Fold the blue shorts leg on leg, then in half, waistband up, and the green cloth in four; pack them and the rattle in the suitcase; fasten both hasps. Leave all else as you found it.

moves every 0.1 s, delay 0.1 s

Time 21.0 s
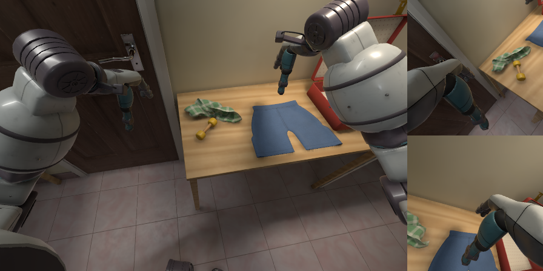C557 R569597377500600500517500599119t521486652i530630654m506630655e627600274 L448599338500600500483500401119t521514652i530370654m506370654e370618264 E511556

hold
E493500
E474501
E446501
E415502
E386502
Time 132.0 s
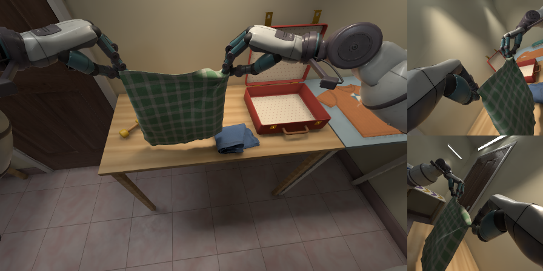C555 R519568351440577522428436527000t521557650i528570654m506563651e659575271 L445562343532585542448553433000t521450654i530436655m506444652e368615243 E494554

hold
Rm500495498
Rt504523489i494481491
hold
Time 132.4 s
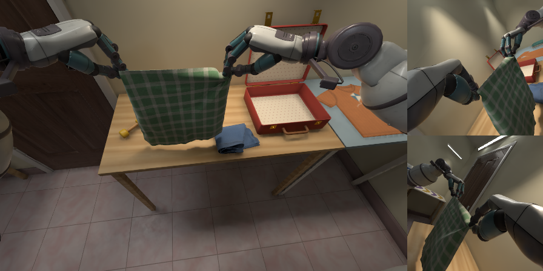C555 R519568351440577522428436527000t520559649i534566654m506563652e659575271 L445562343532585542448553433000t521450654i530436655m506444652e368615243 E494554

Ri495481491
hold
Rt507523489i501478490m501493496
hold
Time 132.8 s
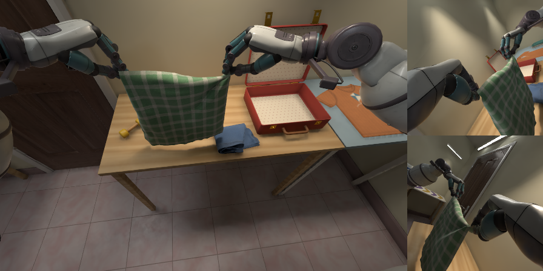C555 R519568351440577522428436527000t519559649i530568654m506564653e659575270 L445562343532585542448553433000t521450654i530436655m506444652e368615243 E494554

hold
Ri494481491
Ri493483492
Rm501492496
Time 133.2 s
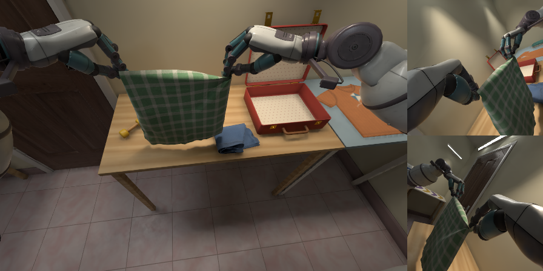C555 R519568351440577522428436527000t517561648i531566653m505566653e659575271 L445562343532585542448553433000t521450654i530436655m506444652e368615243 E494554

Ri498481491
hold
Ri500480491
hold
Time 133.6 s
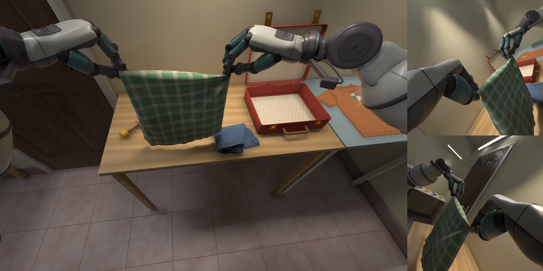C555 R519568351440577522428436527000t515562648i529566654m505567654e659575271 L445562343532585542448553433000t521450654i530436655m506444652e368615243 E494554

hold
hold
hold
hold
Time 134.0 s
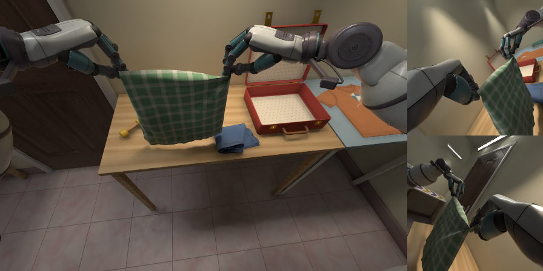C555 R519568351440577522428436527000t517562648i531565654m505567654e659575271 L445562343532585542448553433000t521450654i530436655m506444652e368615243 E494554

hold
hold
hold
hold
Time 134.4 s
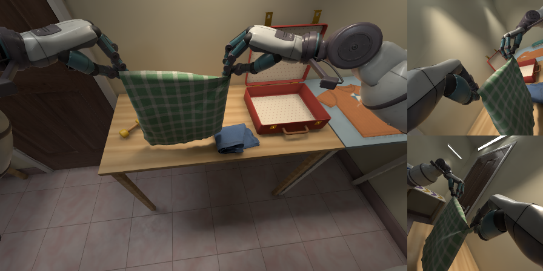C555 R519568351440577522428436527000t518562648i531566654m506567654e659575271 L445562343532585542448553433000t521450654i530436655m506444652e368615243 E494554

Rm501489495
hold
hold
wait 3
R500499505 L500499504500499500500
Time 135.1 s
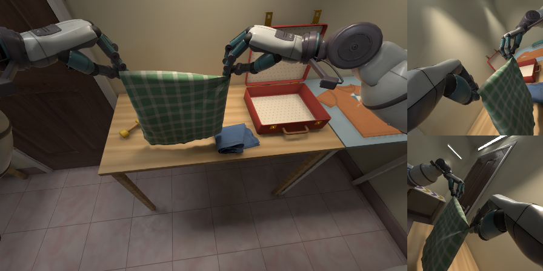C555 R519568351440577522428436527000t517562648i531566654m505567654e659575271 L445562343532585542448553433000t521450654i530436655m506444652e368615243 E494554

R500499510 L500499509500498500500
R500499514 L501499513499497500500
R500498515 L501499515499497500500
R500497516 L500498516500497500500
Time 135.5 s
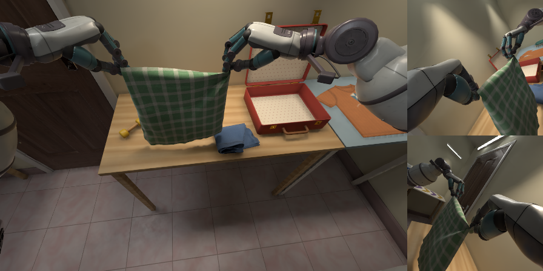C555 R519567356440577522428436527000t517562648i531566654m505567654e656577274 L445561348531585542451552430000t521450654i530436655m506444652e369614247 E494554

R500498517 L500498517500497501500
R500498519 L501497518499496501500
R500498520e492502513 L501497520499495500500
R500498522 L501498522500495500500
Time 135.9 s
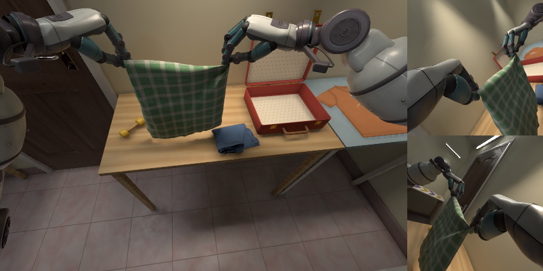C555 R519566364440577522428436527000t517562648i531566654m505567654e652579279 L445560356528586543454551427000t521450654i530436655m506444652e371611254 E494554

R500498523 L501499523500495501500
R500498524500501499500 L500497523500495501500
R500499524 L500498524499495501500
R499498525 L500499525499495501500
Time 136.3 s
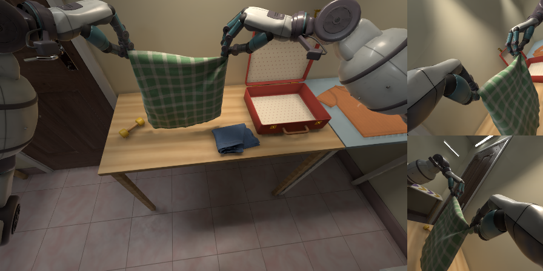C555 R519565375441577522428437527000t517562648i531566654m505567654e647581286 L445559366524587543459549423000t520450654i530436655m506444652e374609262 E494554

R499499526 L500499526499495501500
R499499527 L500499527500495501500
R500500527500500499500 L500499527500494501500
R499499527e486499517 L500500526499494501500
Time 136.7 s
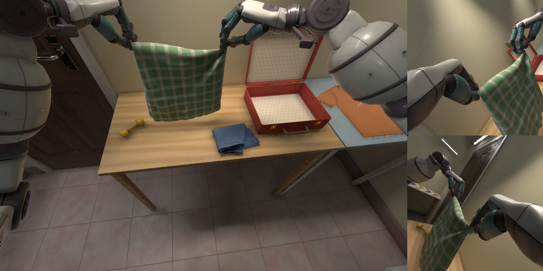C555 R518565386441578522427437527000t517562648i531566654m505567654e639583293 L445559378519588543464547419000t520449654i530436655m506444652e378606270 E494554

R499500527e486498516 L500500526499494500500
R499500527 L500500526500495500500
R499501526 L499500526500495501500
R499501526 L499501526500495501500
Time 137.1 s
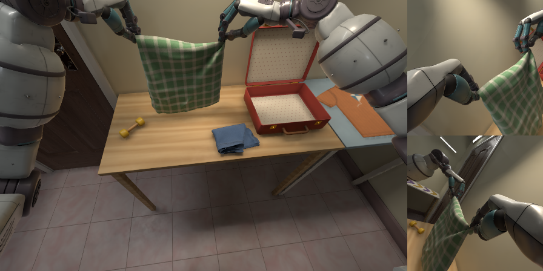C555 R517565398441578521427437527000t517562648i531566654m505567654e632584300 L445559389516589543470545416000t520449654i530436655m506444652e382604277 E494554

R499502525500501499500 L499502525500495500500
R498502524 L499502524500496500500
R498501523 L499502523500496501500
R499502522 L499501521500496501500
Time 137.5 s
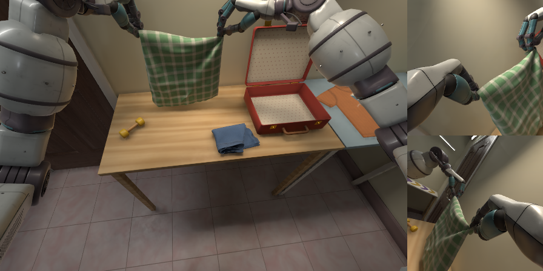C555 R516566408441578521427438527000t517562648i531566654m505567654e625584306 L444560400512590542475544414000t520449654i530436655m506444652e386602283 E494554

R500502521e489495512 L499501520500496500500
R499502519 L500502519499496500500
R499502518 L499501518500496501500
R499502516500500499500 L499501516500497501500
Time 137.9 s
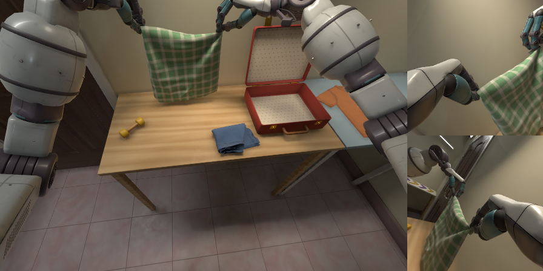C555 R516567417441578521427438527000t517562648i531566654m505567654e620582311 L443561408510590542480543412000t520449654i530436655m506444652e390599288 E494554

R499503515 L499502514500497500500
R499501513 L499501513500497500500
R499501510 L499502511
R500501506 L500501506500499500500
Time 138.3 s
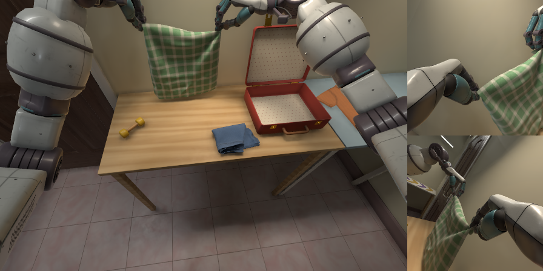C555 R515568423442579521426438527000t517562648i531565654m505567654e615581314 L443561414508591541483542411000t520449654i530436655m506444652e392598291 E494554

hold
hold
hold
hold
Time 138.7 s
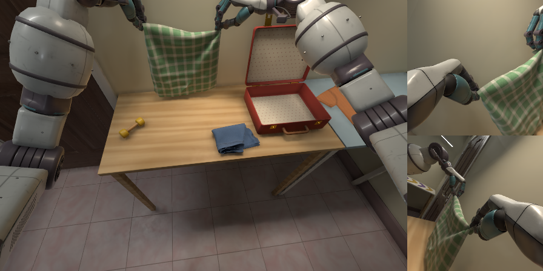C555 R515568423442579521426438527000t517562648i531565654m505567654e615581315 L443562414508591541484542411000t520449654i530436655m506444652e393598291 E494554

hold
hold
hold
hold
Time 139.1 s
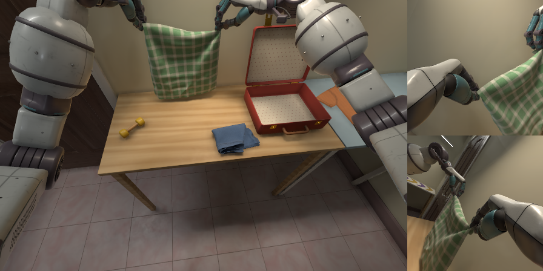C555 R515568423442579521426438527000t517562648i531565654m505567654e615581315 L443562414508591542484542411000t520449654i530436655m506444652e393598291 E494554

hold
hold
hold
hold
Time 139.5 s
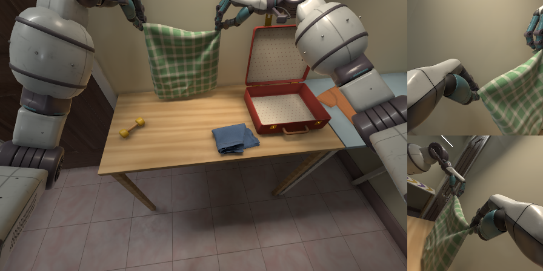C555 R515568423442579521426438527000t517562648i531565654m505567654e615581315 L443562414508591542484542411000t520449654i530436655m506444652e393598291 E494554

hold
hold
hold
hold
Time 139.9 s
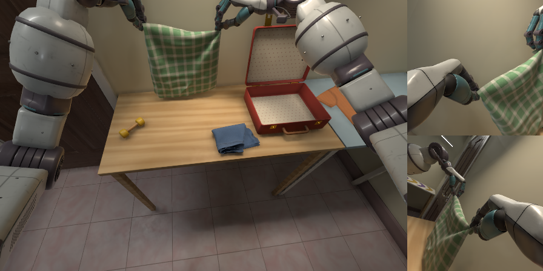C555 R515568423442579521426438527000t517562648i531565654m505567654e615581315 L443562414508591542484542411000t520449654i530436655m506444652e393598291 E494554

hold
hold
hold
hold
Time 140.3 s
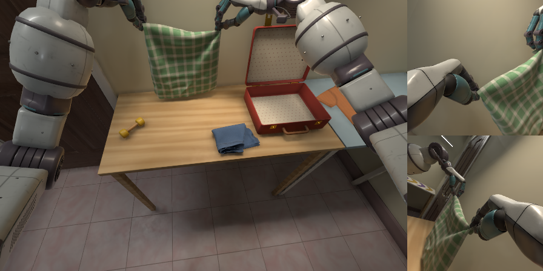C555 R515568423442579521426438527000t517562648i531565654m505567654e615581315 L443562414508591542484542411000t520449654i530436655m506444652e393598291 E494554

hold
hold
R500502498 L500502498
R501504495 L500504495499499500500
R501505493 L500505493
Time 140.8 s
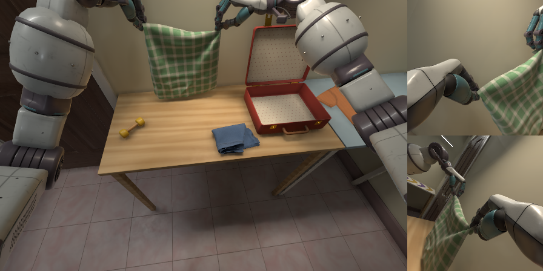C555 R515569422442579521426438527000t517562648i531565654m505567654e616582314 L443562414508591541484542411000t520449654i530436655m506444652e392599290 E494554

R501505492 L501505492499498500500
R501506491500500499500 L500507492
R502507491 L501507491499498501500
R501508490 L500508490498498501500
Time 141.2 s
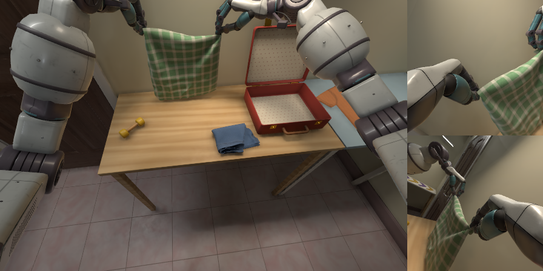C555 R516571419443579522426439527000t517562648i531566654m505567654e618584311 L443565410507591541486541410000t520449654i530436655m506444652e392601288 E494554

R501509489499500500500 L501509490
R501509489 L501509490498498500500
R502510489e510502491 L500509489
R502510488 L501510488498498500500
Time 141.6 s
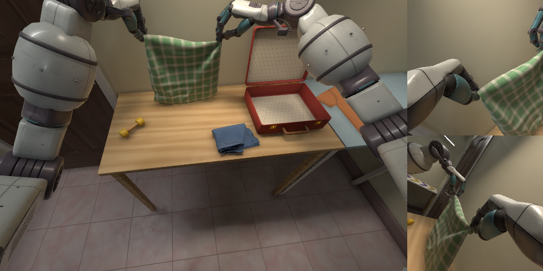C555 R517575414443580521426439528000t517562648i531566654m505567654e622586307 L443569406505592538488539409000t520449654i530436655m506444652e391604285 E494554

R502510487500500499500 L501511488498498500500
R501512487 L502512488498498501500
R501512487499499499500 L502512488498498501500
R501513487 L502513487498498500500
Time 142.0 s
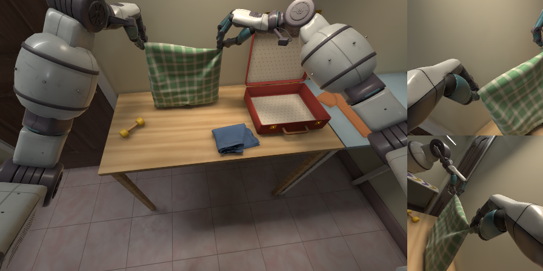C555 R517580409444580521425440528000t517562648i531566654m505567654e626588303 L444574400504593536491537407000t520449654i530436655m506444652e390607282 E494554

R502513487499500499500 L501512487498499500500
R502513486 L501514487497499500500
R502513486 L501513487498498500500
R501514486500500499500 L502514487498498500500
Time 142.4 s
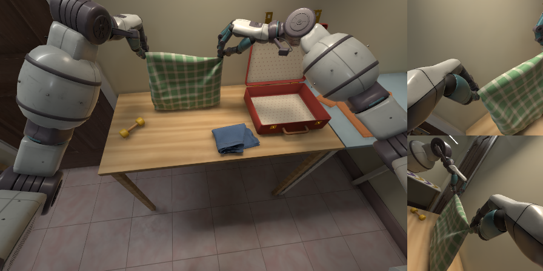C555 R518586403445581520424441529000t517562648i531566654m505567654e630590298 L445579395503594534493534406000t520449654i530436655m506444652e390611277 E494554

R501515486 L502514487498498500500
R501514486499499499500 L501514487497498501500
R502515486499499499500 L501515486
R502514487 L502514487498498500500
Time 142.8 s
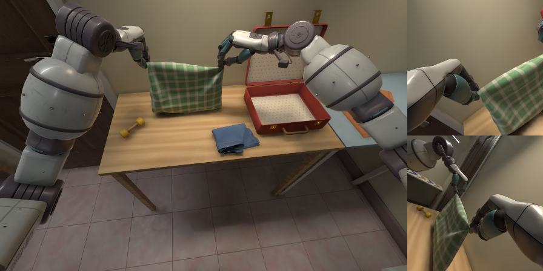C555 R519592397446582520423443528000t517562648i531566654m505567654e633592294 L445586389502595531495531405000t520449654i530436655m506444652e389614273 E494554

R502515487500500499500e510501489 L502514487498498500500
R501514487499500499500 L502514488497499500500
R502514487499500499500 L502514488497498500500
R501514488 L502514488498498500500
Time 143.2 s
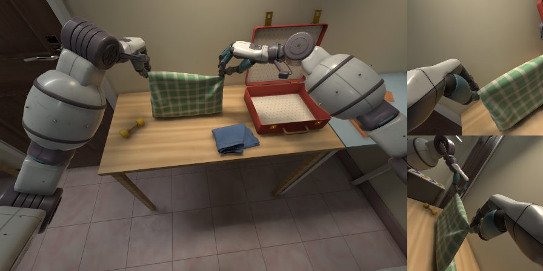C555 R520598391447583519423444529000t517562648i531566654m505567654e637593289 L446592383501596528498528404000t520449654i530436655m506444652e389618269 E494554

R501514488500500499500 L502514489498499500500
R501513488 L501514489498499500500
R502513489 L501513489498498501500
R502513490499500499500 L501512490498498501500
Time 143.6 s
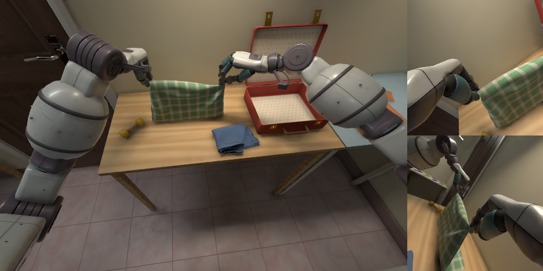C555 R521604386448583520422445529000t517562648i531566654m505567654e640595285 L447598378501597526500526403000t520449654i530436655m506444652e389621265 E494554

R501512490 L501512491498499500500
R500511491 L501512492498499500500
R501511492 L501511492
R501510492500500499500 L501510492499499500500
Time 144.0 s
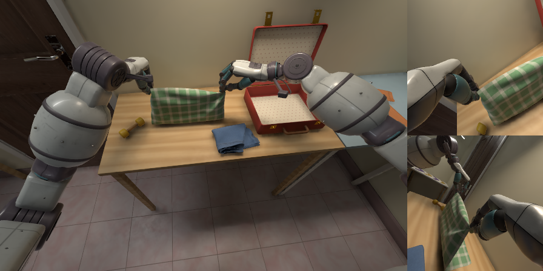C555 R521609382449584519422446530000t517562648i531566654m505567654e642596281 L447603374500597523502523403000t520449654i530436655m506444652e389623261 E494554

R501510492 L501509493499498500500
R501510493 L500508494
R501509495 L501509494498499500500
R500507495499500499500 L501508495
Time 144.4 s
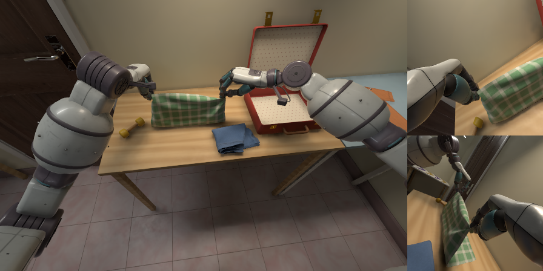C555 R522614379450584519421446530000t517562648i531566654m505567654e643597279 L447607371500597522504522403000t520449654i530436655m506444652e389625258 E494554

R500506495 L501506496
R500503497 L500503497
R500501499
hold
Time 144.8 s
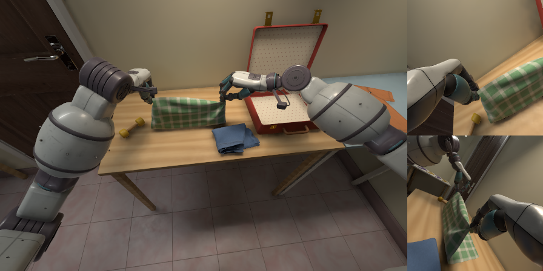C555 R522616377450585518421447530000t517562648i531566654m505567654e643596278 L448609370500598521504521402000t520449654i530436655m506444652e389626257 E494554

hold
R500502502e500498502 L499502503499500500500
R499503504500499499500 L499504505
R499504505 L499506506498499500500
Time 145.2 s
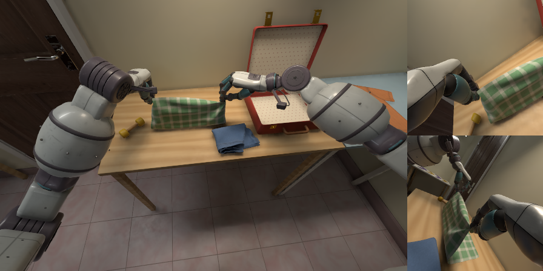C555 R522616378451585518420448529000t517562648i531566654m505567654e643596279 L448610371500598520504520402000t520449654i530436655m506444652e389626257 E494554

R499505505500499499500 L499507507498499500500
R499505506500499499500 L499507508498500500500
R499505506 L499507508498500500500
R499506507499499499500 L498508509497500500500
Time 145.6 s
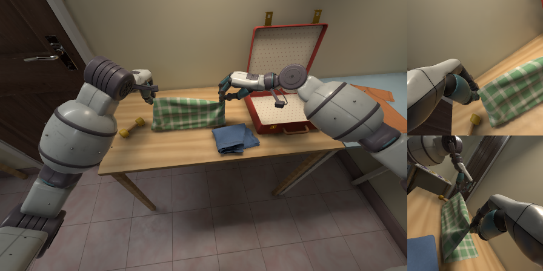C555 R521618380451586517419448529000t517562648i531566654m505567654e641597281 L447613374500599517505517402000t520449654i530436655m506444652e390625259 E494554

R499507508499499498500 L499509510497500500500
R498507508500499498500 L499510511497499500500
R499508508500499498500 L499510511497499500500
R498508509499499498500 L498510511497500500500
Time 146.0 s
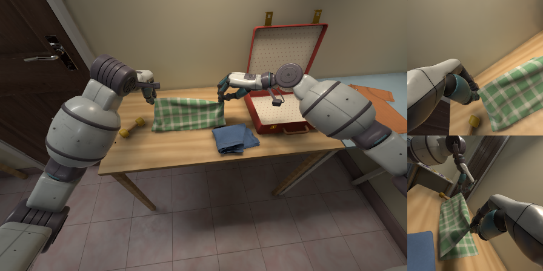C555 R521622384453587516417451527000t517562648i531565654m505567654e638599284 L446617378500599512506512401000t520449654i530436655m506444652e392625262 E494554

R498508510499499498500 L497510512497500500500
R498508509500499498500 L497511513497499500500
R499509509500499498500 L498511513497499500500
R498509509499498498500 L499511513497500500500
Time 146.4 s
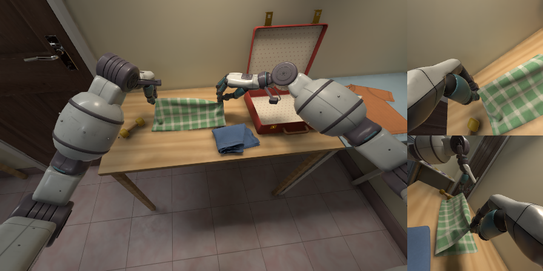C555 R520625388455588514416453526000t517562648i531565654m505567654e634600287 L445622383500600507506507400000t520449654i530436655m506444652e394624265 E494554

R498509510499498497500 L498510514497500500500
R498508510 L497510514496500500500
R498508509500499498500 L498511513496500500500
R499509509499499497500 L498510513496500500500
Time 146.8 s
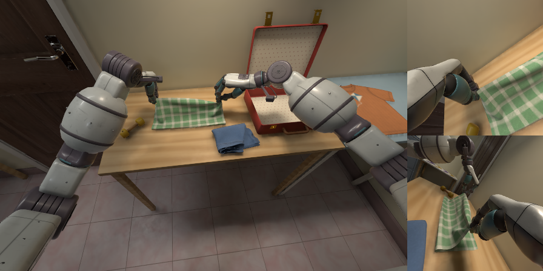C555 R519629392458590512414456525000t517562648i531565654m505567654e630601291 L445627389500600501506501400000t520449654i530436655m506444652e397623270 E494554

R498508509499499497500 L498510513496500500500
R498508509500499497500 L498510513496499500500
R498509508500498498500e493498508 L498510512496499500500
R499508508500499498500 L499509511497500500500
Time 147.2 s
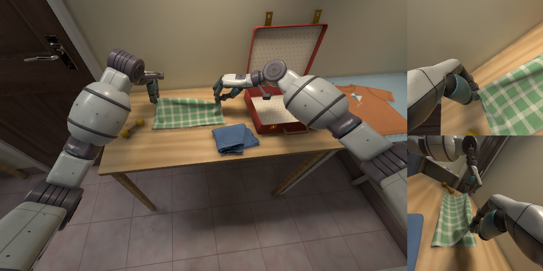C555 R518633395461591510412460523000t517562648i531565654m505567654e626601295 L444631394500600494507494400000t520449654i530436655m506444652e399621275 E494554

R499507507499499498500 L499509510497500500500
R499507506499498498500 L499508509497500500500
R499506506500498498500 L498507508497500500500
R499506505500499498500 L498508507498500500500
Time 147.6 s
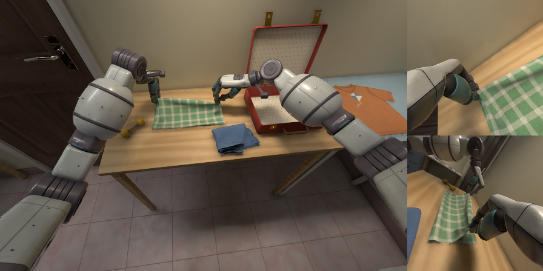C555 R518636398463593509410462522000t517562648i531565654m505567654e622601298 L443635398500599489506489401000t520449654i530436655m506444652e402619278 E494554

R499506504500499498500 L499508506498500500500
R499505504 L500507505498500500500
R499504503500499499500 L500505505
R500503502 L500503503
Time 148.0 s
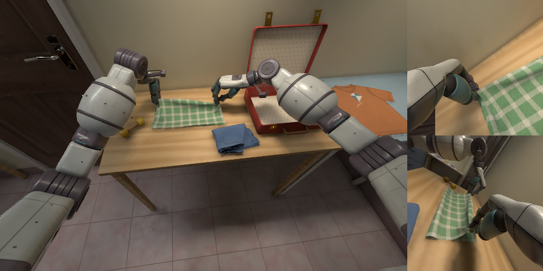C555 R517639400465593508409464520000t517562648i531565654m505567654e620601299 L443638400501599486506486401000t520449654i530436655m506444652e403618280 E494554

L500501501500500500500
hold
hold
hold
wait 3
